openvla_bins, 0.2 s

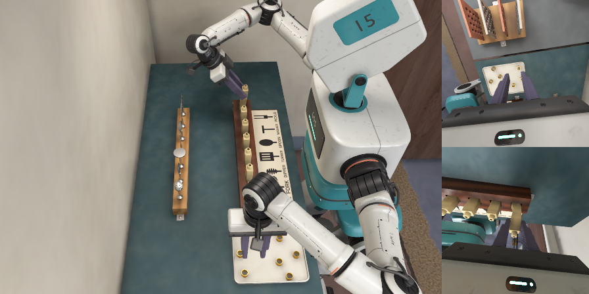R 77 -199 1467, 58 51 64, -2 -77 63, 29. L 81 259 1006, 0 66 75, -100 2 -2, 32. Base. Camera 1106, 0 -66 -75

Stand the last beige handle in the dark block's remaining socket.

124 135 136 127 138 120 38 128 128 128 128 128 128 64 128 128 128
